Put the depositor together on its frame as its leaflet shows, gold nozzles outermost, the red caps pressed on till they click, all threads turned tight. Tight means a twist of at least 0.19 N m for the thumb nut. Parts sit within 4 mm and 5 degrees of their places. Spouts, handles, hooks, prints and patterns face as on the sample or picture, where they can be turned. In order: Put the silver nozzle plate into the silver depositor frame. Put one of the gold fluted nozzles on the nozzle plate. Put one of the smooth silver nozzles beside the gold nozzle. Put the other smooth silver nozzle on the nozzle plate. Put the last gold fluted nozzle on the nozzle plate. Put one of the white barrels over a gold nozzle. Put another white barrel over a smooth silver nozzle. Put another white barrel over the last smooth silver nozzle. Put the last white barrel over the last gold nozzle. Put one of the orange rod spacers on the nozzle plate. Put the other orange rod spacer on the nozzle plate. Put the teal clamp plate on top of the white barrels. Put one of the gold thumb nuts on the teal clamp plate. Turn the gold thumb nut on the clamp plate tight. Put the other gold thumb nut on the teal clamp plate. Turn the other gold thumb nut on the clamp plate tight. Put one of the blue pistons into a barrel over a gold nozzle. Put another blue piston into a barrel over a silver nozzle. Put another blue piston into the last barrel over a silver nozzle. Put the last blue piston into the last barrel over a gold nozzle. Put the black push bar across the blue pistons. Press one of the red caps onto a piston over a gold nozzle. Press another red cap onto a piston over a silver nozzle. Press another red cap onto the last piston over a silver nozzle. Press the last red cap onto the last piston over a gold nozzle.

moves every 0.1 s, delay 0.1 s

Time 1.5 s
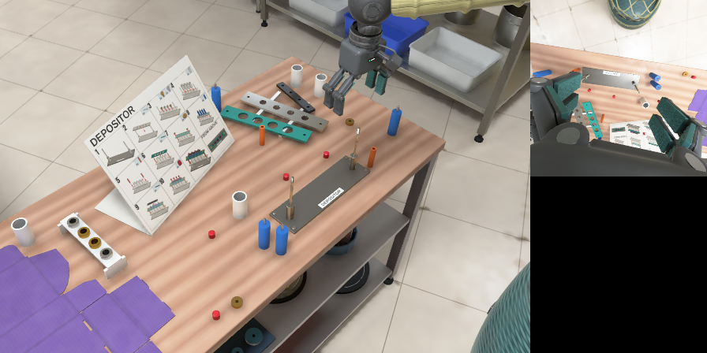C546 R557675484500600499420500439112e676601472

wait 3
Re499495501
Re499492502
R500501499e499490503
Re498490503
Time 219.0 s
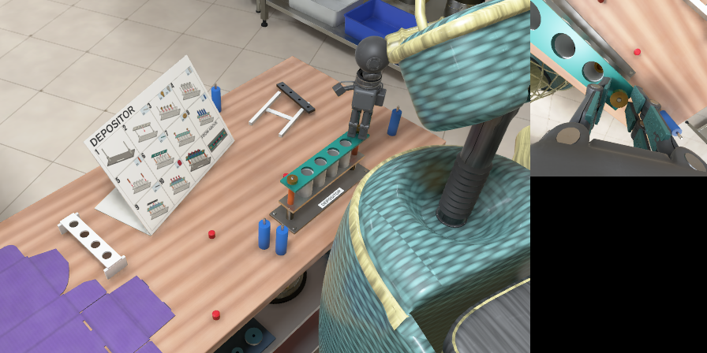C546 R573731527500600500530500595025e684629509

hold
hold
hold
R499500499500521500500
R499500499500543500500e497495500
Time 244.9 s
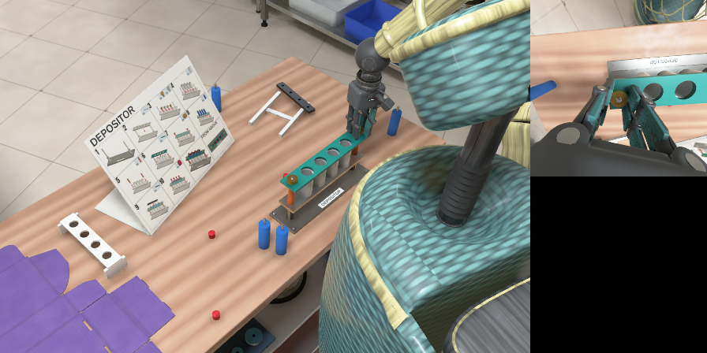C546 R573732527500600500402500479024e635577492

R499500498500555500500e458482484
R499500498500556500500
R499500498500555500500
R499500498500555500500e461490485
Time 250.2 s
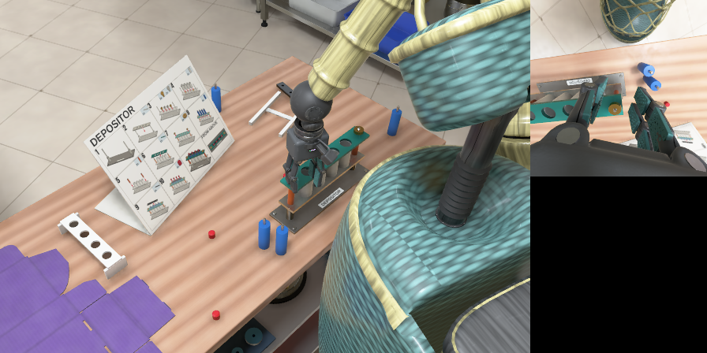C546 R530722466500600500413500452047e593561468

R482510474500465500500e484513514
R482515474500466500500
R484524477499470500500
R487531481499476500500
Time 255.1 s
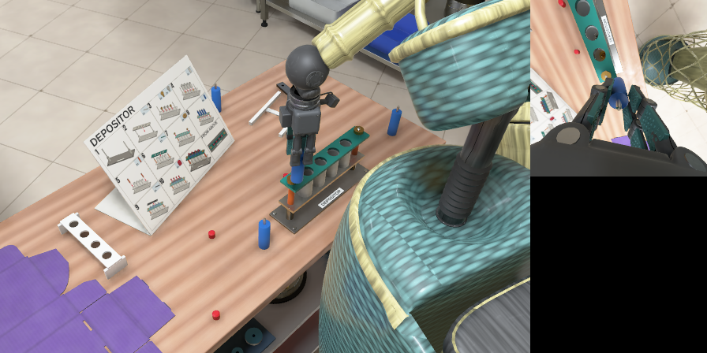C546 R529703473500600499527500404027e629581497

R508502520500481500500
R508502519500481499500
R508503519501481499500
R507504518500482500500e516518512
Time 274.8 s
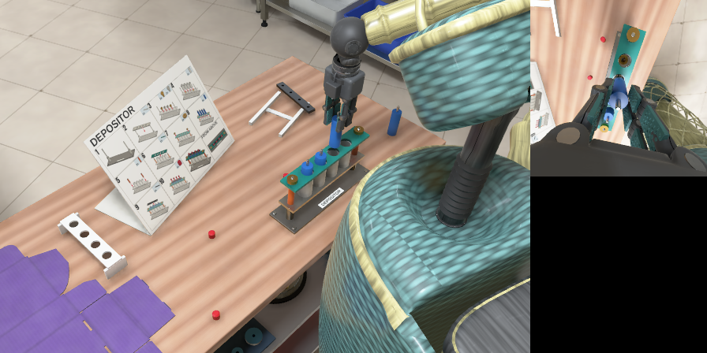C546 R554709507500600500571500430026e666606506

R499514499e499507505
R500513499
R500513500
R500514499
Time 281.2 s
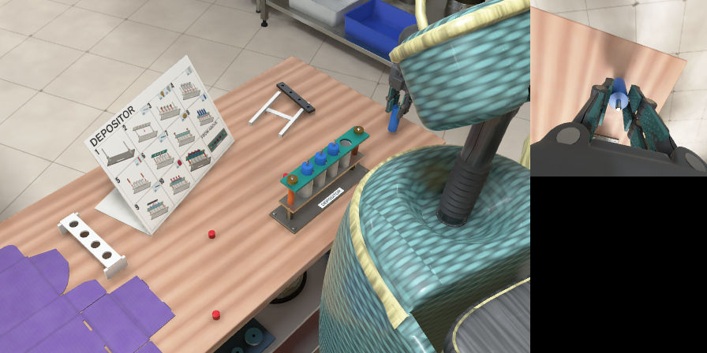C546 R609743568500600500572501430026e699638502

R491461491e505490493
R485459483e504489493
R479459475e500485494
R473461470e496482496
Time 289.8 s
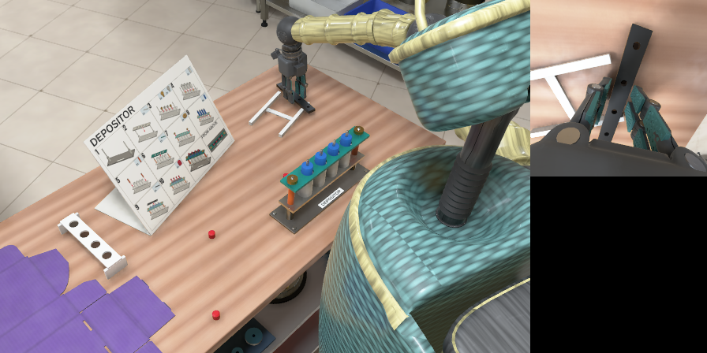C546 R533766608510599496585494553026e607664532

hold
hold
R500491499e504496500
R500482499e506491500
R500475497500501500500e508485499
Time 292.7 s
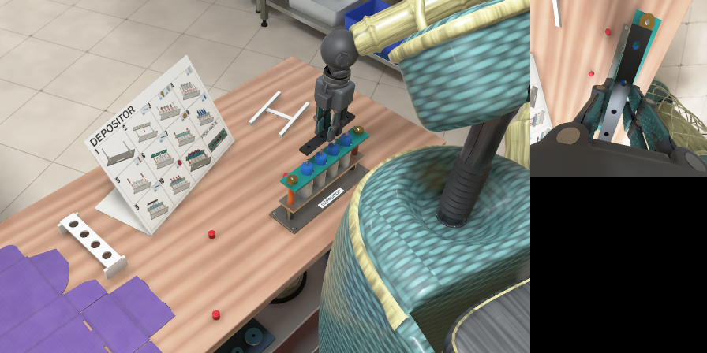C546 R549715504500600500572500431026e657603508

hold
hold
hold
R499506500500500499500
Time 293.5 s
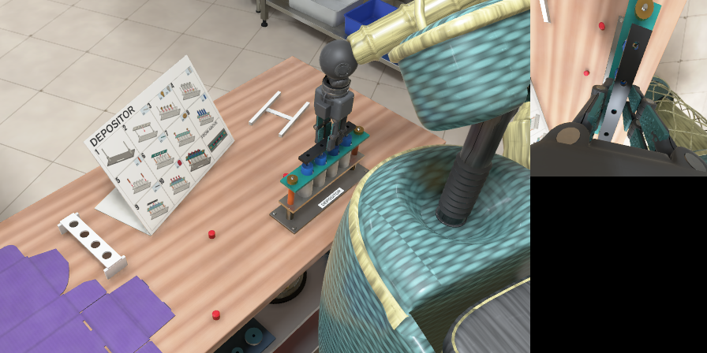C546 R549721503501600499571498430026e654605510

R500512499
R499511500
R500508500
R500505500
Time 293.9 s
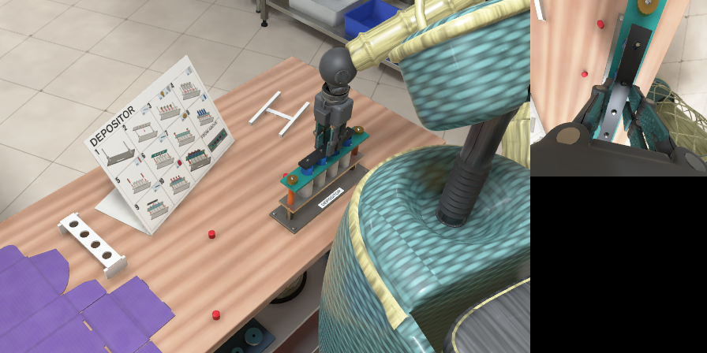C546 R549726503501600499571498430026e652606512

Re499503501
hold
R500501500
R500501500500500500514
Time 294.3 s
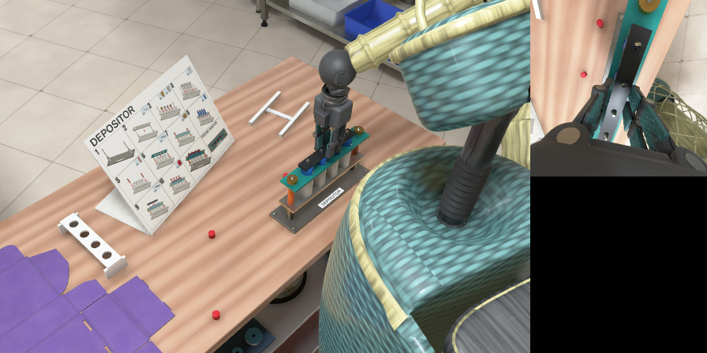C546 R549726503501600498571498430026e652607512

hold
hold
hold
hold
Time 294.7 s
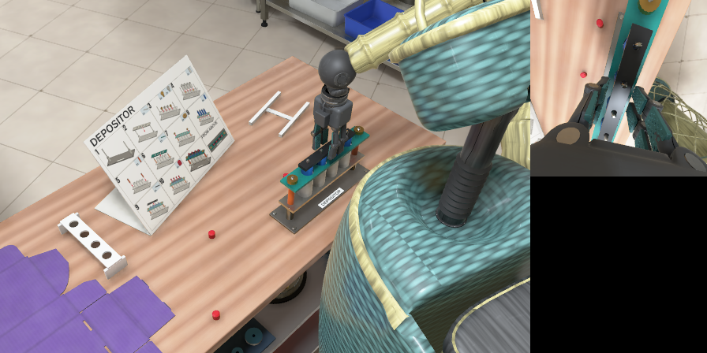C546 R550726503501600498571498430040e652607512

hold
hold
R500492499
R499484500501500500496
R493481503e500493496
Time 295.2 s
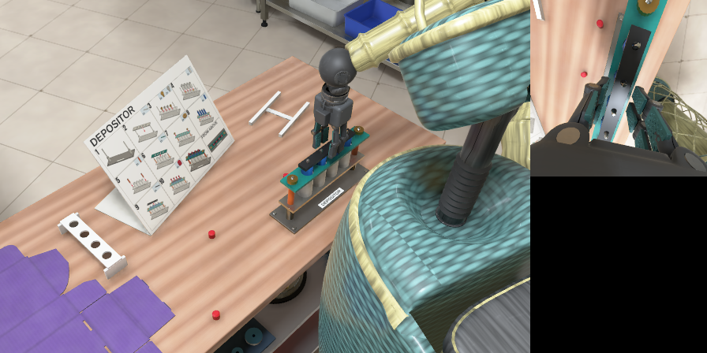C546 R550723503501600499571499430036e653605511

R485483507e493497500
R472487514e481497504
R463491519e468498506
R460503519e461502509
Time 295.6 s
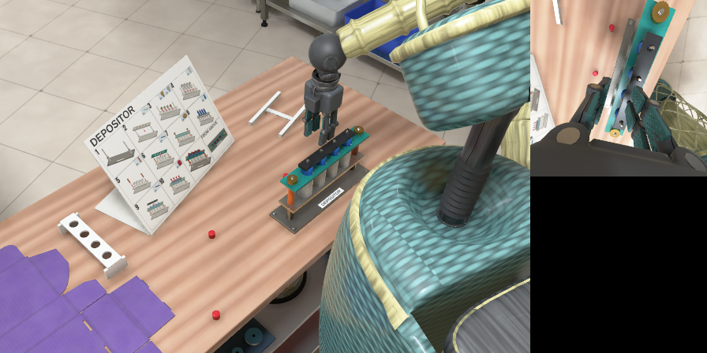C546 R539717509501600499571499430036e645604512

R463517518501500501500e462509512
R473534514e466517514
R483547510e470522514
R490553506e473525514
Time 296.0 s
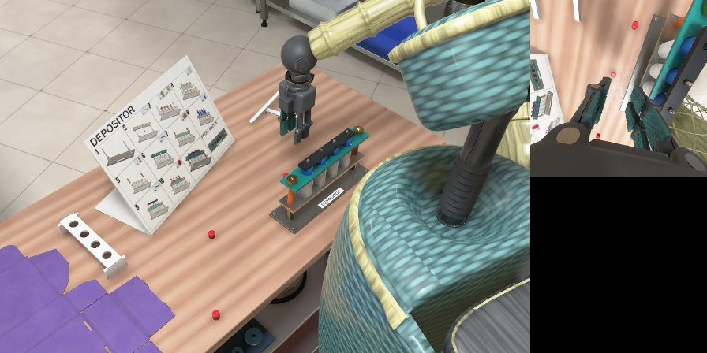C546 R527730515501600499571499430036e630610518

R493553503e477525513
R497551501e479525512
R499547500e482524510
R500535500e488518507
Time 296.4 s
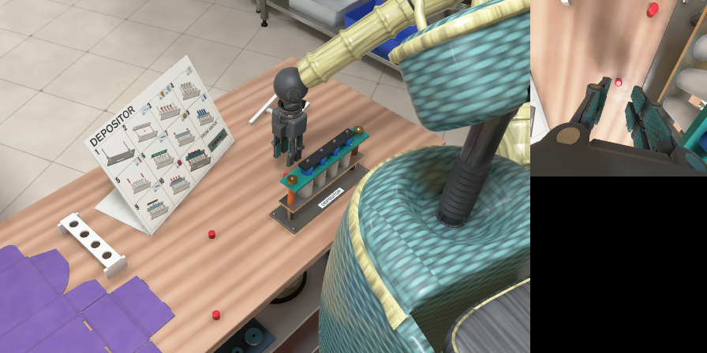C546 R524752516501600499571499430036e620621523

R500523500e493513505
R500510500
R501503499
hold
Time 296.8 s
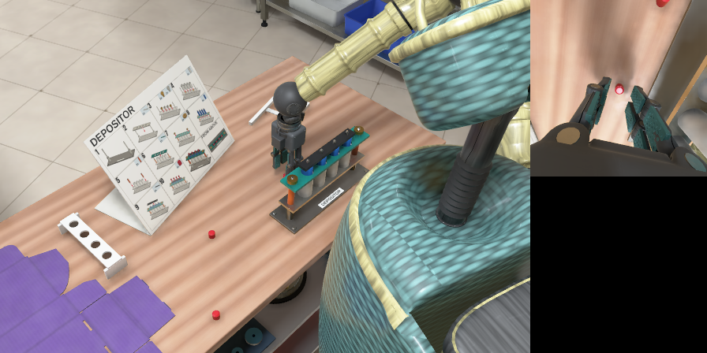C546 R524758516500600500571500430036e618625524

hold
R500506500
R500512500
R500517499
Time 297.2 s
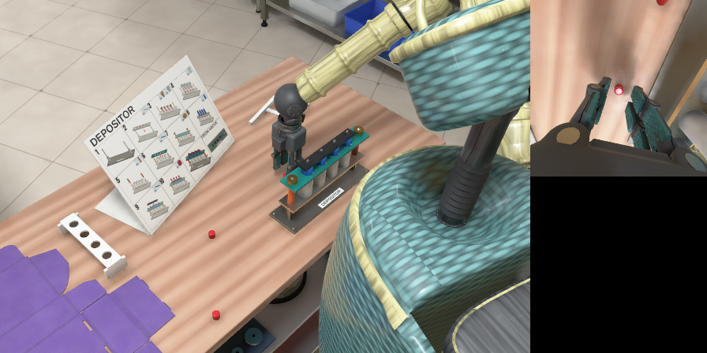C546 R525761516500600500571500430036e617626525

R500518500
R500514500
R499509500e498507502
R500505499
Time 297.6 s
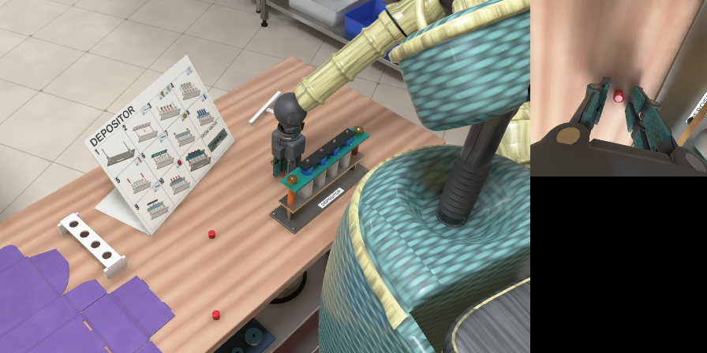C546 R525767516500600500571500430036e615629526

hold
R500499500
R499499500500500500464
hold
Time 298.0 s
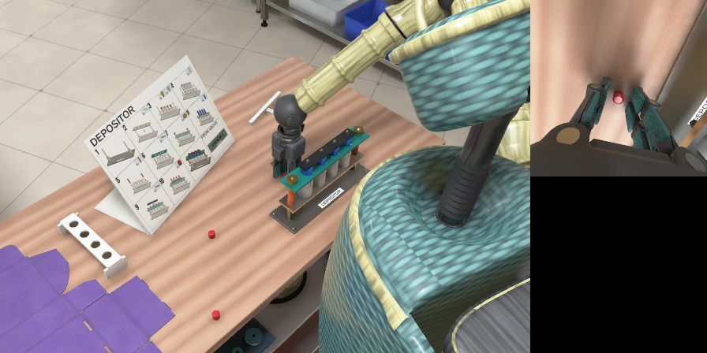C546 R525767516500600500571500430031e615630526

R500500500
hold
hold
hold
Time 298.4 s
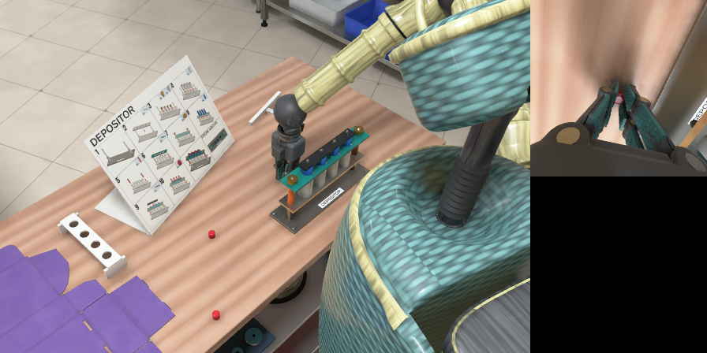C546 R525767516500600500571500430013e615630526

R500492499
R500483499
R500475500e509486496
R500471500e512485495
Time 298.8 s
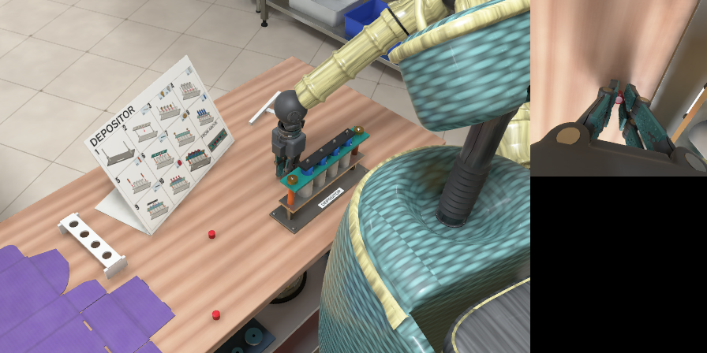C546 R525761516500600500571500430013e617626525

R500469499e512484494
R500469498e512484494
R500467498e512482493
R501466497e513484493
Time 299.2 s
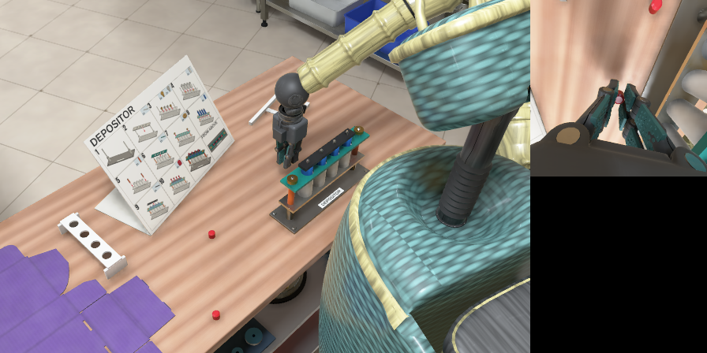C546 R525747516500600500571500430013e622618522

R502460495e516481491
R503455493e517477488
R505452487e518475486
R507455481e519476486
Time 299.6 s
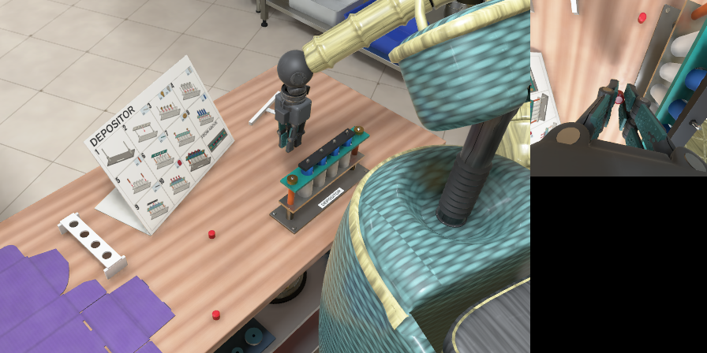C546 R526729512500600500571500430013e630609517

R511463472e518478486
R515474464e516481487
R517485461e513484489
R516493462e509488491
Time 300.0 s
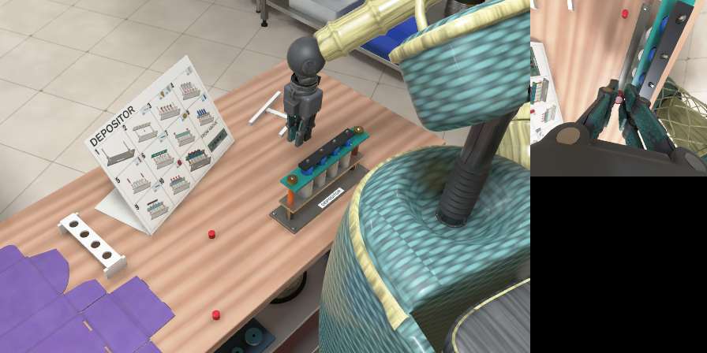C546 R532716498500600500571500430013e637600511

R512498471e505492494
R508501481e502497497
R503501491
hold
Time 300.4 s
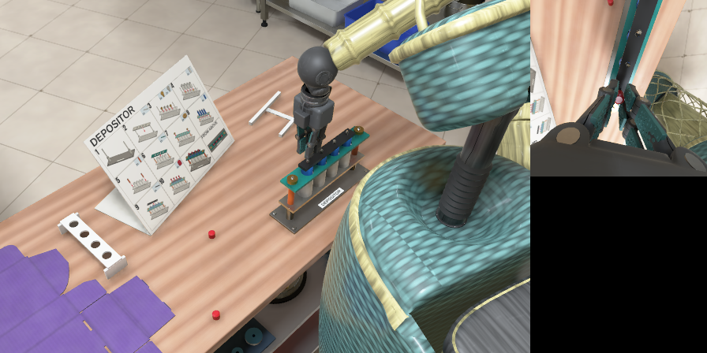C546 R536716489500600500571500430013e638597509

hold
R499507499
R499512498
R499512499
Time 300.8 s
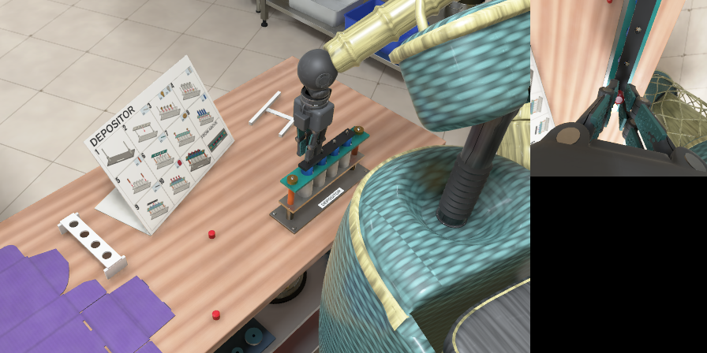C546 R536718489500600500571500430013e637598510

R500510500
R500509500
R500509500
R499509500
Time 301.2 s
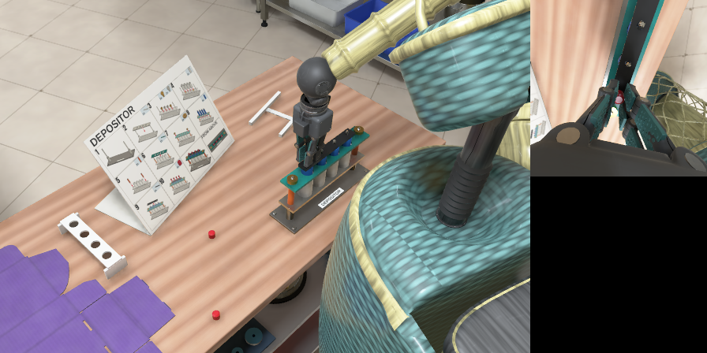C546 R536723489500600500571500430013e635599511

R500510499e496506505
R500513499e495508506
R500517500
R500517500
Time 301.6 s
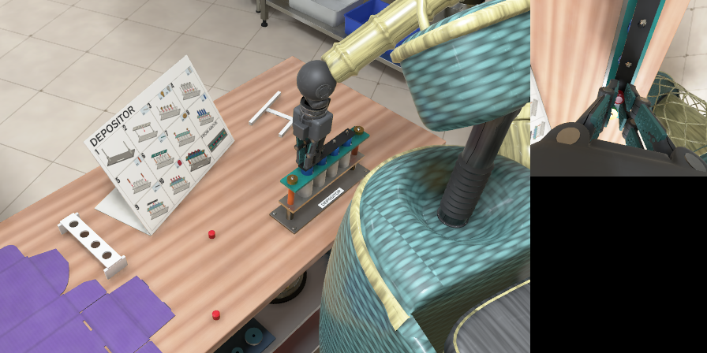C546 R536723489500600500571500430012e634600512

R500517500
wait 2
R500508500
R500500500
R500498500
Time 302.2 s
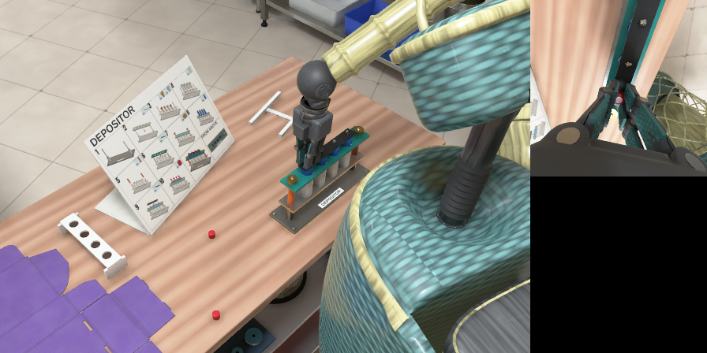C546 R536723489500600500571500430012e635600511

hold
hold
R500498499501500500519
hold
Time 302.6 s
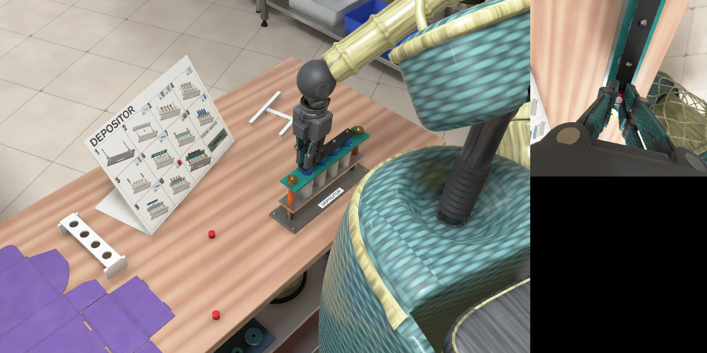C546 R536723489500600500571500430013e634599511

hold
hold
hold
hold
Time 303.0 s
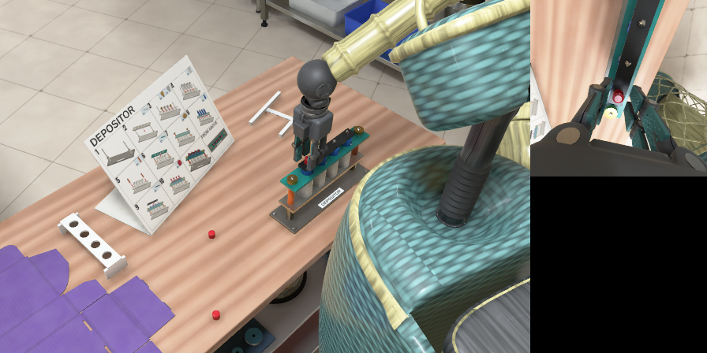C546 R536723489500600500571500430032e635599511

R499500500
hold
hold
R499491499
R497482498500500500504e506496496
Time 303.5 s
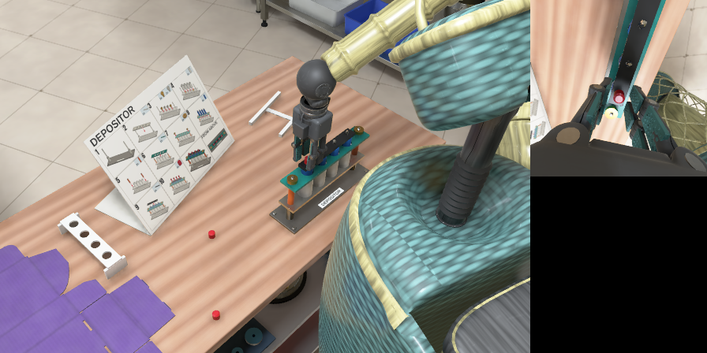C546 R536721489500600500571500430032e635598510

R486478493
R474482488
R461496484e458494499
R454512481e444502502
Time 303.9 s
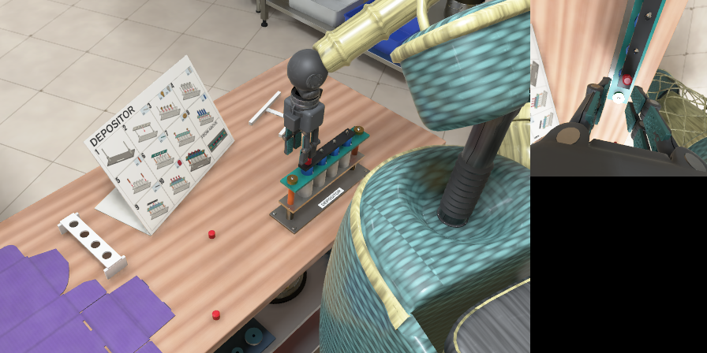C546 R525715484500600501571500430036e626595509

R454523480e438508502
R456527481e440511501
R457530481e441514500
R458532481e442517498
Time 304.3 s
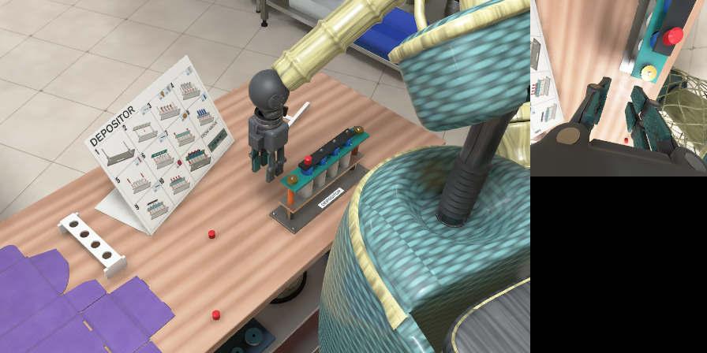C546 R506726476501600500571500430036e599599509

R458534482e443520496
R459534483e447522495
R461535483e449524494
R462536483e451526493
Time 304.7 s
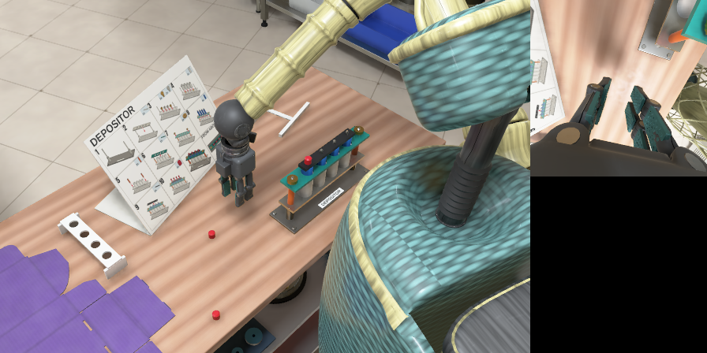C546 R488740469501600500571499430036e575609507

R466538485
R472537488
R482530493
R492521497
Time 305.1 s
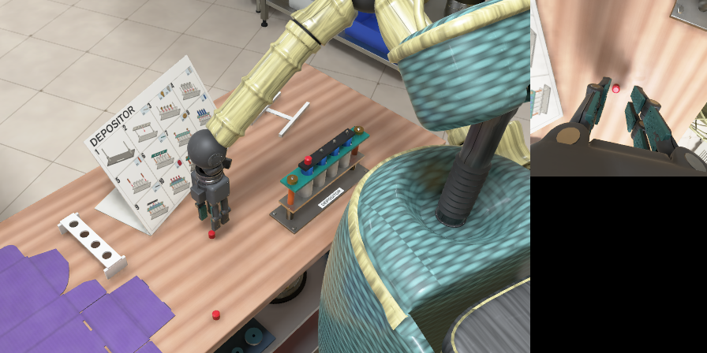C546 R476755463501600500571499430036e558619504

R497510500
R500504500
Re502503503
hold
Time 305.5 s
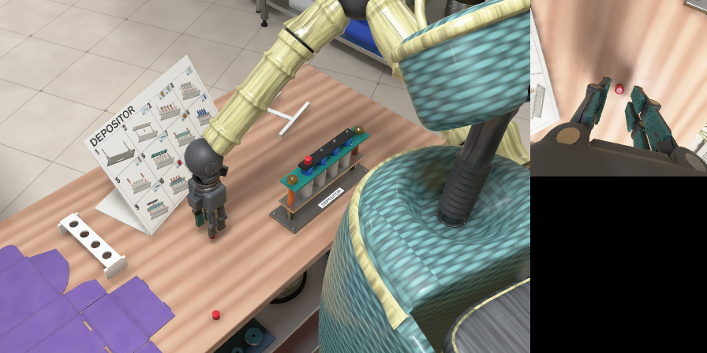C546 R475758463500600500571500430036e556621504

hold
hold
hold
R500506499
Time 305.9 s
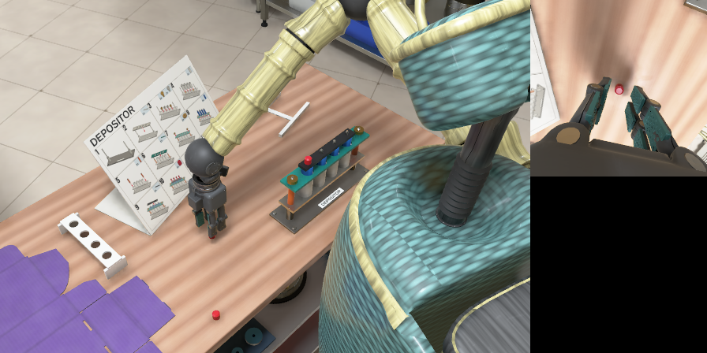C546 R475758463500600500571500430036e557621505

R501512499
R501517499
R500518500
R499514500
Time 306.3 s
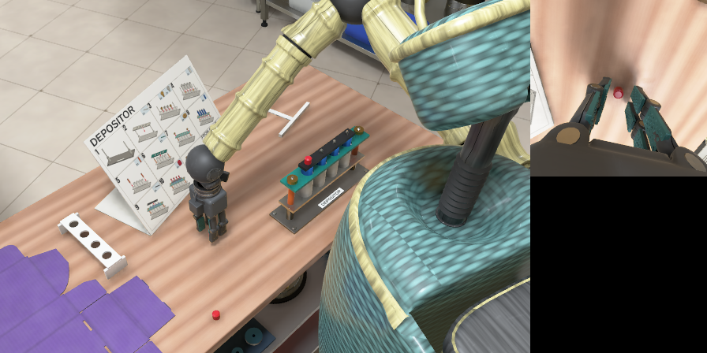C546 R475765463500600500571500430036e554625504

R500510500
hold
hold
hold
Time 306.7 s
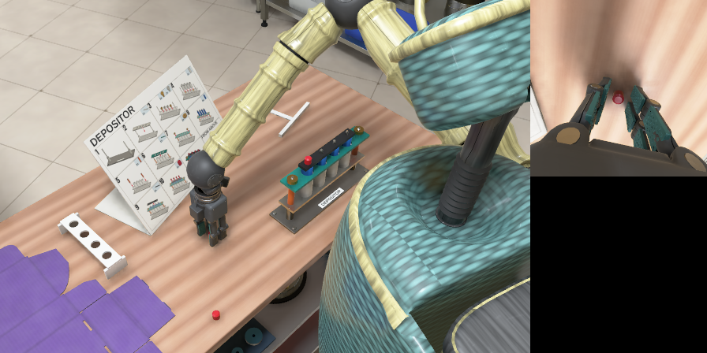C546 R475767463500600500571500430036e552626504

R500500500500500500464
hold
hold
hold
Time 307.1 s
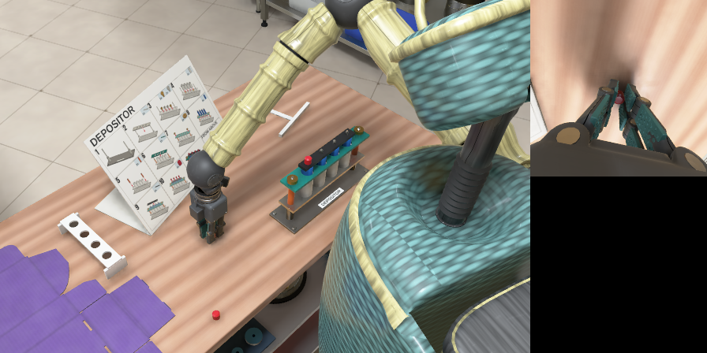C546 R475767463500600500571500430013e552626504

hold
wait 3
R500491500e506498503
R500481500
R501473500
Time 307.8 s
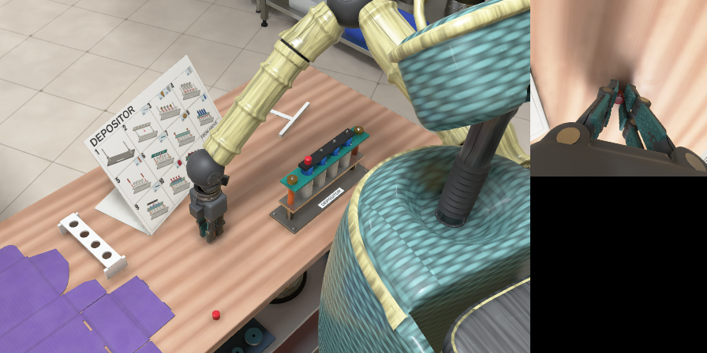C546 R475763463500600500571500430013e555624504

R503468500
R510463505e525478505
R519459510e536476509
R528459515
